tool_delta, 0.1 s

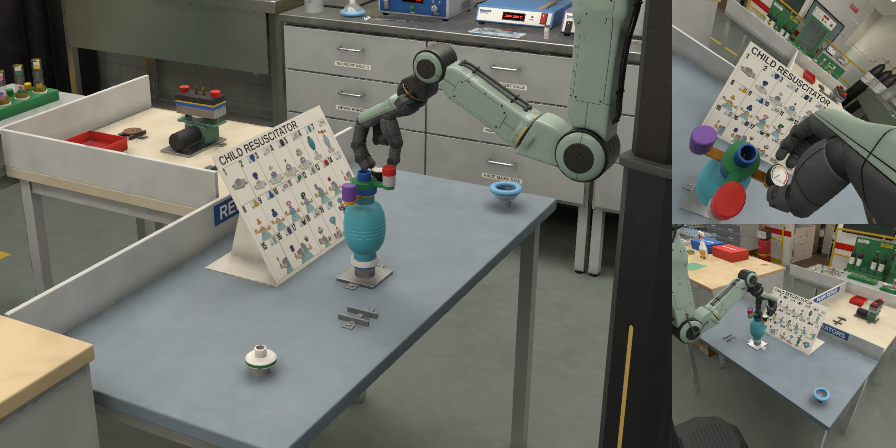R 74 757 2109, -1 100 0, -78 0 63, 37, tips 19 28 149, 30 84 150, 8 84 150, -13 48 79. Base. Camera 994, -1 39 92, 100 2 0

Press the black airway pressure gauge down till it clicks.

R499507492500500500500t500500500i500500500m500501500r500500501 B500500500
